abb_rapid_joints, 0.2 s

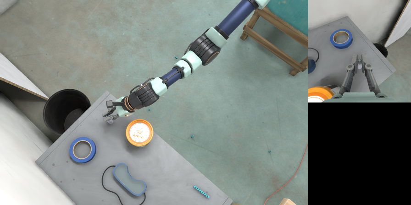R joints 8 52 49 -24 -56 -151, 750 -180 102, 64 -42 -64, -53 -85 3, 9. Torso joints 278. Base. Camera 840 165 1230, -23 -20 -95, -66 75 0
MoveAbsJ [7.7,51.9,48.7,-23.8,-55.7,-151.0], vmax, fine, tool0;
g_MoveTo 9.4;
Set_torso [278.2];
Set_base [0.0,0.0,0.0];

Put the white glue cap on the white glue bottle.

MoveAbsJ [7.7,52.2,48.5,-23.8,-55.7,-151.0], vmax, fine, tool0;
g_MoveTo 0.0;
Set_base [0.1,0.0,0.0];
